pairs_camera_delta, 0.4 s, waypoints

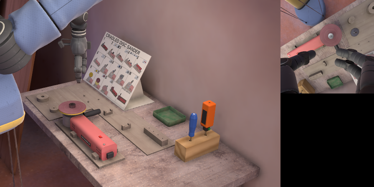R -261 -78 1842, -4 90 44, -5 -44 90, 52, tips 0 -43 170, 15 31 160, -15 31 160. Base. Camera 1026, 5 -89 -45

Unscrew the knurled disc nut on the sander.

position x=-40 y=+76 z=+52 rotation rx=+0.3 ry=+3.2 rz=+1.5 grip=-15 thumb thumb_x=+0 thumb_y=+12 thumb_z=-9 index index_x=+0 index_y=-2 index_z=+0 middle middle_x=+0 middle_y=-2 middle_z=+0 | base forward=+0 left=+0 turn_left=+0.0
